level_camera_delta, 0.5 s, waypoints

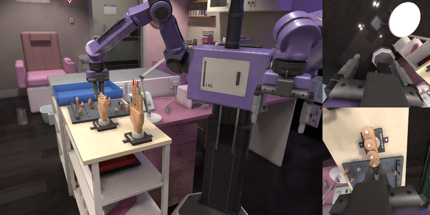R -286 340 1065, 0 100 0, -88 0 -48, 16. L 293 230 537, 0 100 0, -86 0 51, 94. Base. Camera 475, 1 35 94, 100 -2 0

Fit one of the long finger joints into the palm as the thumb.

R499529501497500499484 B500500500
